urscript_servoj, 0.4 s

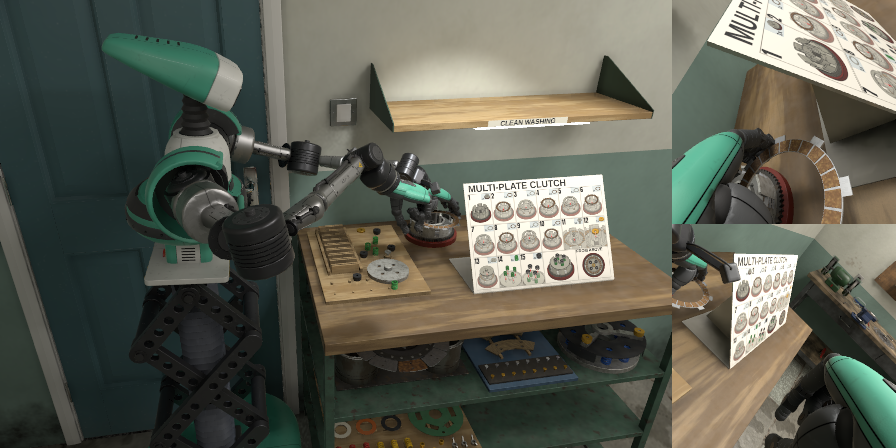R joints 112 71 -98 124 69 -63 48, 485 -202 278, 13 2 -99, 97 21 13, 5, tips 15 32 125, 16 61 126, 7 43 74, -10 40 66, -21 39 59. L joints 70 15 -64 66 26 -79 62, 666 92 126, 5 4 -100, -95 -31 -6, 96, tips 15 21 118, 21 -115 119, 4 -112 122, -13 -117 116, -28 -107 100. Torso joints 314. Base. Camera 143 -1204 801, 15 88 -44, 99 -17 0
servoj([1.9601, 1.2402, -1.7023, 2.1728, 1.2055, -1.0941, 0.8313]) # right
rq_move(243) # right
set_thumb([0.015, 0.032, 0.125]) # right
set_index([0.016, 0.061, 0.126]) # right
set_middle([0.007, 0.043, 0.074]) # right
set_ring([-0.010, 0.040, 0.066]) # right
set_little([-0.021, 0.039, 0.059]) # right
servoj([1.2265, 0.2701, -1.1140, 1.1560, 0.4458, -1.3805, 1.0849]) # left
rq_move(0) # left
set_thumb([0.015, 0.021, 0.118]) # left
set_index([0.021, -0.115, 0.119]) # left
set_middle([0.004, -0.112, 0.122]) # left
set_ring([-0.013, -0.117, 0.116]) # left
set_little([-0.028, -0.107, 0.100]) # left
set_torso([0.314])
set_base([0.000, 0.000, 0.0000])

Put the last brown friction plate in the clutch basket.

servoj([1.9613, 1.2405, -1.7013, 2.1730, 1.2069, -1.0951, 0.8306]) # right
rq_move(242) # right
set_thumb([0.015, 0.033, 0.125]) # right
set_middle([0.006, 0.043, 0.074]) # right
servoj([1.1082, 0.1946, -0.8872, 1.1561, 0.2590, -1.4253, 0.9653]) # left
set_thumb([0.015, 0.019, 0.119]) # left
set_index([0.020, -0.110, 0.121]) # left
set_ring([-0.012, -0.112, 0.117]) # left
set_base([0.000, 0.000, 0.0002])
